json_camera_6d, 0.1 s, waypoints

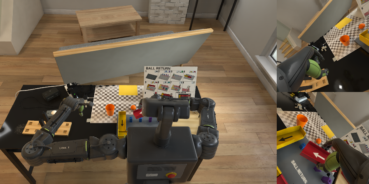R 39 130 1423, -4 71 70, -45 -64 62, 46, tips 15 16 124, 24 77 125, 6 77 125, -10 43 56, -22 42 51. L -354 123 1288, -4 70 72, 4 72 -69, 19, tips 15 -23 124, 15 -70 125, 7 -43 74, -10 -40 66, -22 -39 59. Base. Camera 1247, 5 -70 -71
{"right": {"position": [0.039, 0.130, 1.423], "rotation": [-0.894, 0.287, -0.344, -0.446, -0.644, 0.621], "gripper": 0.046, "thumb": [0.015, 0.016, 0.124], "index": [0.024, 0.077, 0.125], "middle": [0.006, 0.077, 0.125], "ring": [-0.010, 0.043, 0.056], "little": [-0.022, 0.042, 0.051]}, "left": {"position": [-0.354, 0.123, 1.288], "rotation": [0.998, 0.001, 0.062, 0.043, 0.718, -0.695], "gripper": 0.019, "thumb": [0.015, -0.023, 0.124], "index": [0.015, -0.070, 0.125], "middle": [0.007, -0.043, 0.074], "ring": [-0.010, -0.040, 0.066], "little": [-0.022, -0.039, 0.059]}, "base": [0.000, 0.000, 0.000]}

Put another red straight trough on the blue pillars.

{"right": {"position": [0.014, 0.129, 1.422], "rotation": [-0.975, 0.124, -0.182, -0.216, -0.699, 0.681], "gripper": 0.032, "thumb": [0.017, 0.048, 0.116], "index": [0.023, 0.060, 0.122], "middle": [0.006, 0.060, 0.120], "ring": [-0.010, 0.043, 0.056], "little": [-0.022, 0.042, 0.051]}, "left": {"position": [-0.354, 0.123, 1.287], "rotation": [0.998, 0.001, 0.062, 0.043, 0.719, -0.694], "gripper": 0.018, "thumb": [0.015, -0.023, 0.124], "index": [0.015, -0.071, 0.126], "middle": [0.007, -0.043, 0.074], "ring": [-0.010, -0.040, 0.066], "little": [-0.022, -0.039, 0.059]}, "base": [0.000, 0.000, 0.000]}
